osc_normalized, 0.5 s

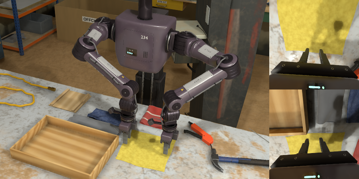R 425 74 39, 0 0 -100, -100 -6 0, 36. L 413 277 38, 0 0 -100, -100 -5 0, 36. Base. Camera 1604 558 1114, -79 -31 -53, -38 92 3

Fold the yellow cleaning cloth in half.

[0.002, 0.002, -0.148, 0.000, 0.000, 0.000, 0.34, 0.000, -0.001, -0.147, 0.000, 0.000, 0.000, 0.35, 0.000, 0.000, 0.000]
